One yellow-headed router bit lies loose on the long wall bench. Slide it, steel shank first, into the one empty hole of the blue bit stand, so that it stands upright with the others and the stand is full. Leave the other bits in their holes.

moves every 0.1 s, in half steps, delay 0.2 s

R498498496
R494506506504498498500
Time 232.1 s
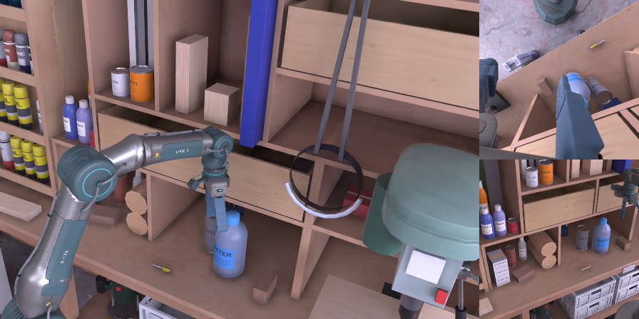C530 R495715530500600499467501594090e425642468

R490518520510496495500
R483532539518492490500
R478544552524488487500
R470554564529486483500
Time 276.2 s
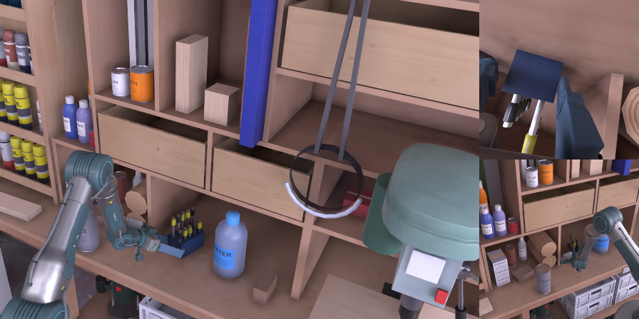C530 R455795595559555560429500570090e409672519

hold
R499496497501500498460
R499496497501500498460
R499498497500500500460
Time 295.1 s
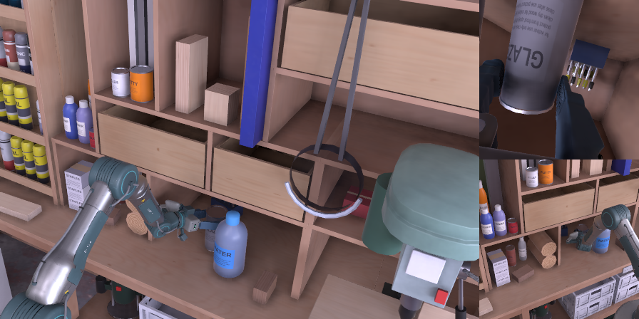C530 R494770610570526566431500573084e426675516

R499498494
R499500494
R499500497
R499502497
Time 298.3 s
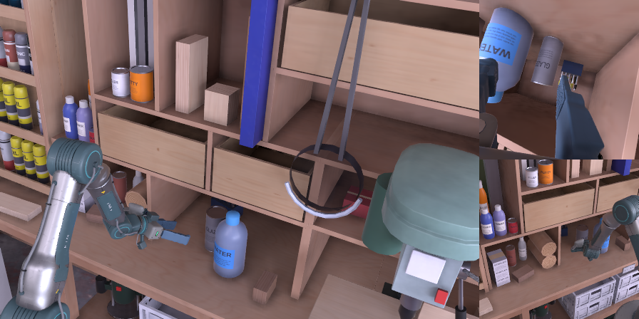C530 R461764579564548560431500573090e409651496

hold
hold
hold
R498496496
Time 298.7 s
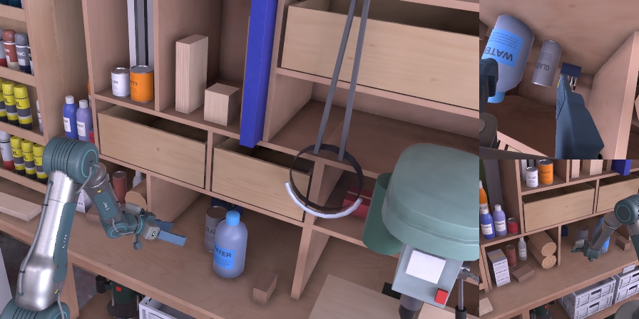C530 R459764577563550559431500573090e407649494

hold
hold
hold
hold
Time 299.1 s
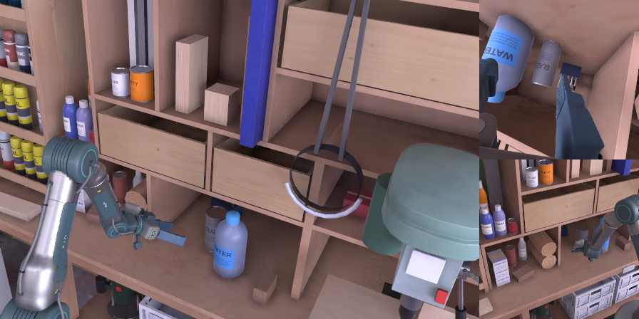C530 R459764577563550559431500573090e407649494

hold
hold
hold
hold
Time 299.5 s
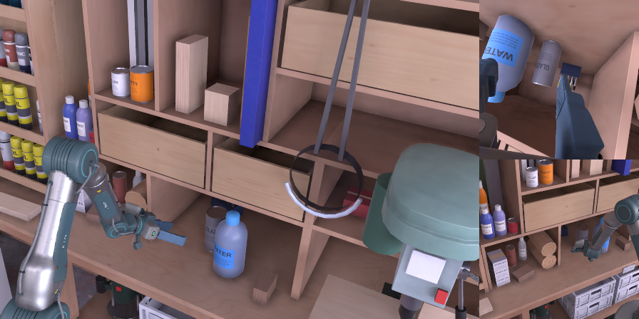C530 R459764577563550559431500573090e407649494

done
